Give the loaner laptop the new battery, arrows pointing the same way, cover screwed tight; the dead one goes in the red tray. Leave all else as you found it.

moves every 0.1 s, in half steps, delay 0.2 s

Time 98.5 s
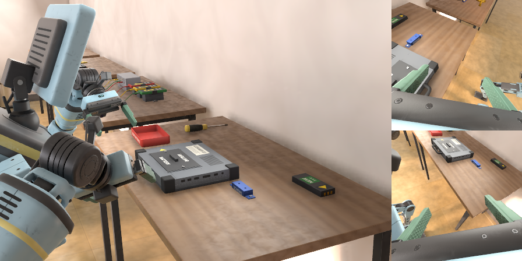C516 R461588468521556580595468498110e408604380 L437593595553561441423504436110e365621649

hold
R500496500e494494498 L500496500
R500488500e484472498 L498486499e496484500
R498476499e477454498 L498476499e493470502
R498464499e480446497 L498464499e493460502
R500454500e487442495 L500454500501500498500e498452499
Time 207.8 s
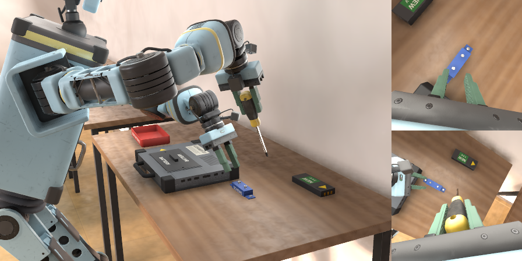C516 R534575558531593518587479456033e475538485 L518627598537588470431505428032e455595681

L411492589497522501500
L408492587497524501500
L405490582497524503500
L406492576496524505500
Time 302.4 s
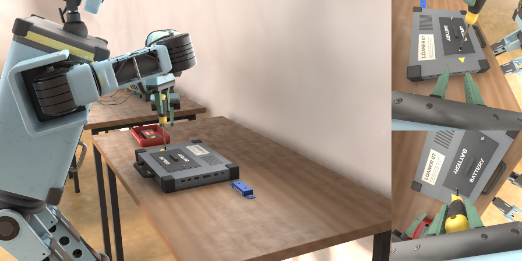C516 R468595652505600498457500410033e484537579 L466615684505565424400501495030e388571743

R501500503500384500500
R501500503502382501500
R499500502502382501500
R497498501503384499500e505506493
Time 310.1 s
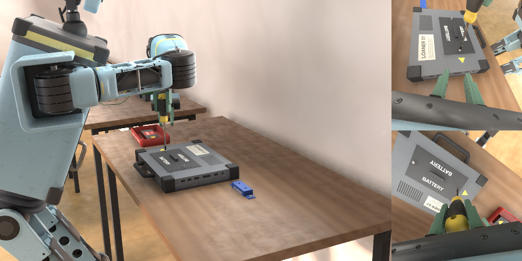C516 R467596652500600495407502537032e485548580 L466615684505565424400501495030e388571743

hold
R500504500500550500500
R498506499500598500500
R499506502500616500500
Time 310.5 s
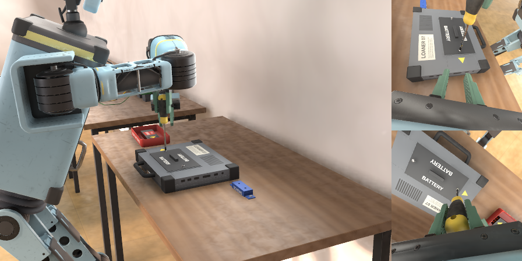C516 R467596652500600496413502549032e485549580 L466615684505565424400501495030e388571743

R499506502500620500500
R499506502500618500500
R499506502500616500500
R501506503499616502500
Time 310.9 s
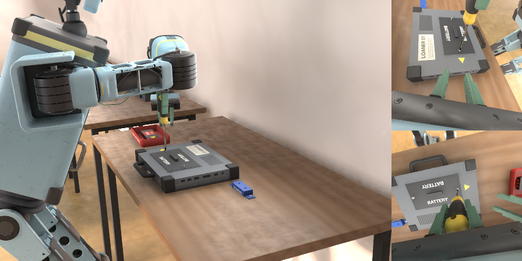C516 R467596652498600498470501595032e485549579 L466615684505565424400501495030e388571743

R501504503499616502500
R501506503500614500500
R502506501500614500500
R502506501500614500500
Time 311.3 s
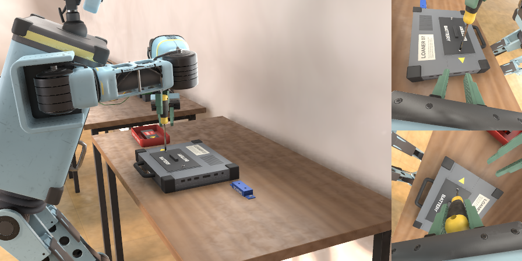C516 R467596653498600501552500586032e486548578 L466615684505565424400501495030e388571743

R502506501500614500500
R502506501499614502500e501488498
R504506501499616502500
R502506501500616500500
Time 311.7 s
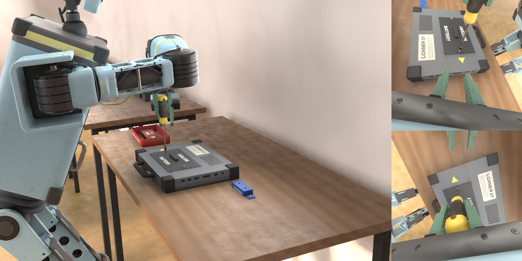C516 R467596653500600504598499519032e486547577 L466615684505565424400501495030e388571743

R503506499498614499500
R503506499500614500500
R501506498500618500500
R501506498498620499500
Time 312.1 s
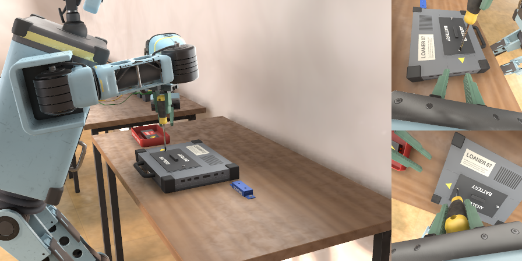C516 R468596653504600503573499431032e486544577 L466615684505565424400501495030e388571743

R501506498497620501500
R501506496499620502500
R500506496499620502500
R499502497499598502500
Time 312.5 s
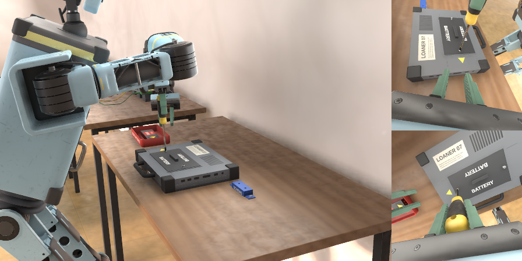C516 R468596653506600500504500400032e485542578 L466615684505565424400501495030e388571743

R498496499498552499500
R500490500498494499500
R500492500500434500500
R501496503502396501500
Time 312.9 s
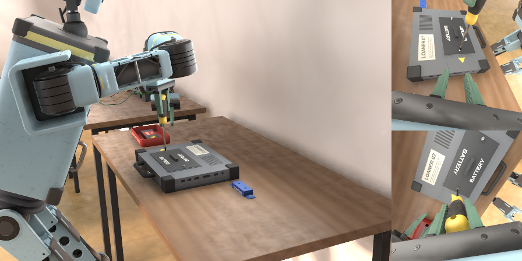C516 R468595652506600498456500410032e484540579 L466615684505565424400501495030e388571743

R501500503502386501500
R501500503500384500500
R499500502500382500500
R497500501501382498500
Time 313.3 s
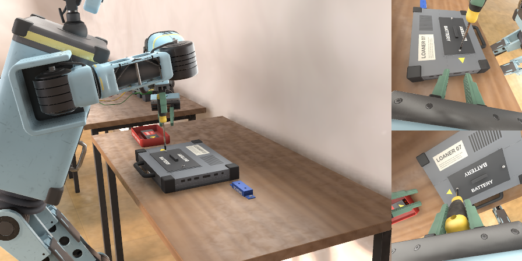C516 R468595653505600501525500403032e485542578 L466615684505565424400501495030e388571743

R497500501503386499500
R497498501502388501500
R497498501500388500500
R498500499500388500500
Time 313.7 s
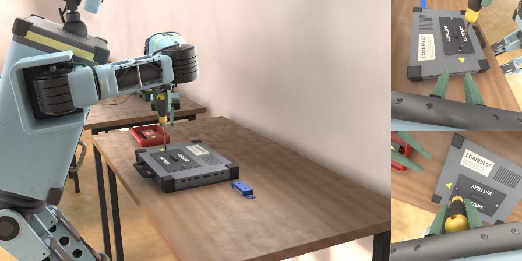C516 R467595653502600504594499466032e486545577 L466615684505565424400501495030e388571743

R498500499500388500500
R498500499501388498500
R498500499501388498500
R498500499500388500500
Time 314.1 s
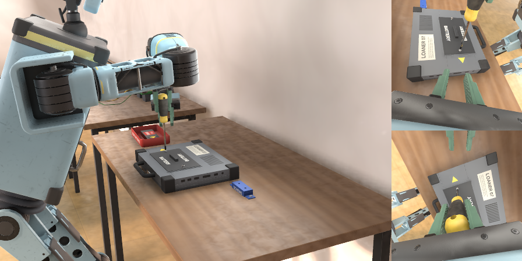C516 R467595653499600503592499538032e486546577 L466615684505565424400501495030e388571743

R498500499500386500500
R501500498500388500500
R501500498500388500500
R501500498502388501500
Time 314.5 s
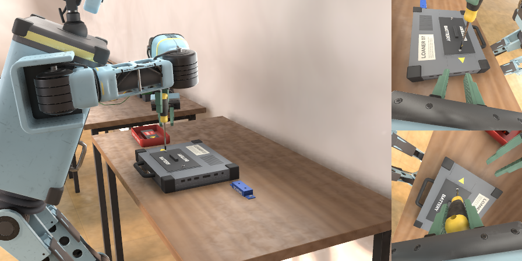C516 R467595653497600500533500594032e486548578 L466615684505565424400501495030e388571743

R501498498503386499500
R501498496501384498500
R501500498500382500500
R503502499500384500500
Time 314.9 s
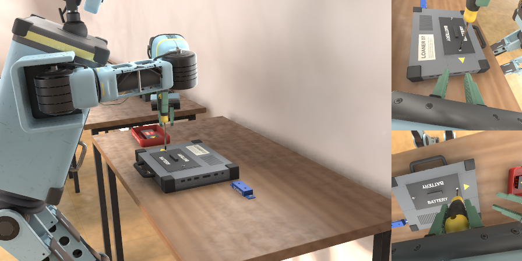C516 R467595652498600498451501587032e486548579 L466615684505565424400501495030e388571743

R501506498501422498500
R500512500500468500500
R500512500
R500506500500500500500
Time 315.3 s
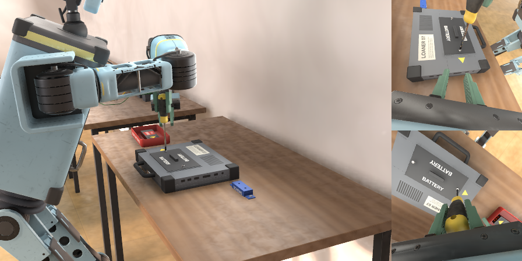C516 R467596652500600496407502537032e485549580 L466615684505565424400501495030e388571743

hold
hold
R500504500500550500500
R499504502500598500500
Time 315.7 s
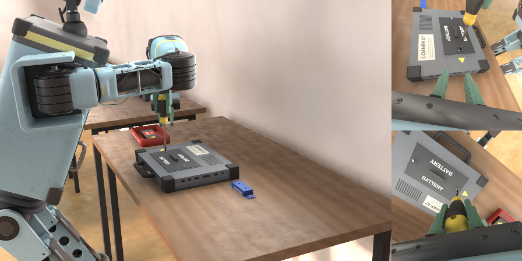C516 R467596652500600496407502536032e485549580 L466615684505565424400501495030e388571743

R499504502500618500500
R499504502500620500500
R499504502500618500500
R501504503500614500500
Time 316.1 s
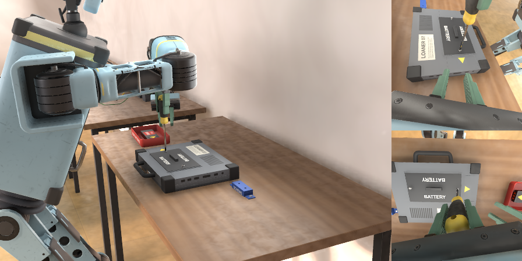C516 R467596652498600497450501587032e485549579 L466615684505565424400501495030e388571743

R501504503500614500500
R501504503500616500500
R501504503500616500500
R502504501500614500500
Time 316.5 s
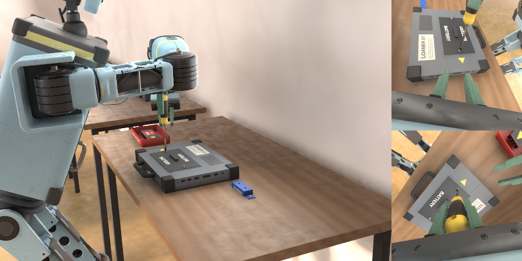C516 R467596653497600500532500595032e486549578 L466615684505565424400501495030e388571743

R502504501500614500500
R504504501499614502500
R504504501499614502500
R502506501500616500500
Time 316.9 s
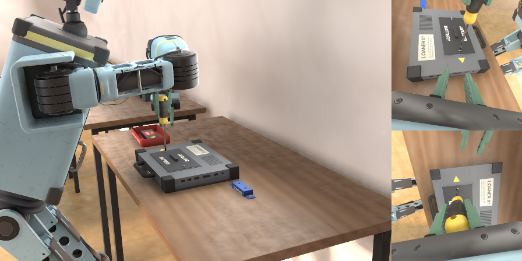C516 R467597653500600503592499539032e486548577 L466615684505565424400501495030e388571743

R503506499500616500500
R503506499500616500500
R503506499499604502500
R502506501499576502500
